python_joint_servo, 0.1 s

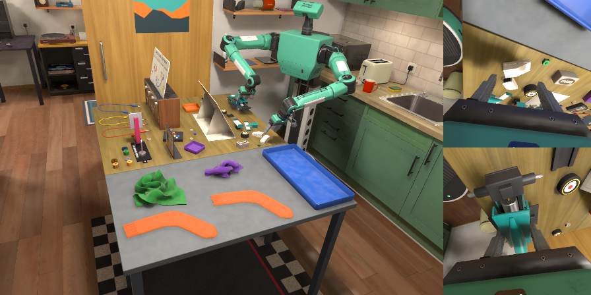R joints 92 23 -118 103 -93 96 16, 497 -175 91, -11 -53 -84, 91 -39 12, 49. L joints 80 41 -97 71 109 -58 -78, 721 251 81, 10 -42 -90, 98 -13 17, 79. Torso joints 711. Base. Camera 2180 1169 954, -64 -57 -51, -69 72 6
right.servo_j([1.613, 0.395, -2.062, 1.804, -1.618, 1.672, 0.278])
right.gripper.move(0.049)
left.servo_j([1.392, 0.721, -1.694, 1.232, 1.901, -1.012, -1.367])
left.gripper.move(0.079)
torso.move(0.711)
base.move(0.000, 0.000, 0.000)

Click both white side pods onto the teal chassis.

right.gripper.move(0.039)
left.servo_j([1.358, 0.708, -1.666, 1.175, 1.965, -1.021, -1.299])
